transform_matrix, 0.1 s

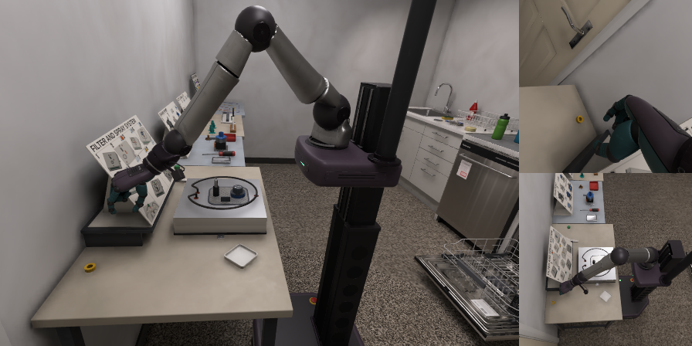R 667 164 178, 29 -10 -95, 83 52 20, 25, tips 15 19 124, 15 74 125, 6 43 74, -10 41 66, -21 39 59. Base. Camera 376 847 589, -10 -91 -40, -99 9 6
matrix: -0.476 0.832 0.286 0.667 0.849 0.519 -0.096 0.164 -0.228 0.197 -0.953 0.178; gripper: 0.025; thumb: 0.015 0.019 0.124; index: 0.015 0.074 0.125; middle: 0.006 0.043 0.074; ring: -0.010 0.041 0.066; little: -0.021 0.039 0.059
base: 0.000 0.000 0.000

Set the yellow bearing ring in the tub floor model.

matrix: -0.602 0.758 0.252 0.726 0.738 0.649 -0.188 0.185 -0.305 0.073 -0.949 0.120; gripper: 0.027; thumb: 0.015 0.017 0.124; index: 0.015 0.077 0.126; little: -0.021 0.039 0.060
